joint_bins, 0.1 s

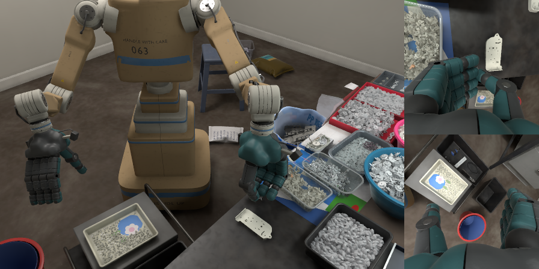R joints 37 27 98 38 -101 31, 647 -251 690, 34 22 -91, 92 -25 29, 156, tips 0 -96 181, 43 93 184, 14 93 184, -14 93 184, -43 93 184. L joints 64 31 60 25 -102 138, 762 356 770, 26 3 -96, 68 -71 17, 0, tips 0 22 181, 43 5 172, 14 5 172, -14 5 172, -43 5 172. Torso joints 289. Camera 1357 188 1457, -78 1 -63, 1 100 0

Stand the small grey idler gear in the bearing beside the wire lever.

128 128 128 128 128 128 255 128 128 128 128 128 128 128 128 128 128 128 128 128 128 128 129 127 127 127 128 122 0 128 128 128 128 128 128 128 128 128 128 128 128 128 128 128 128
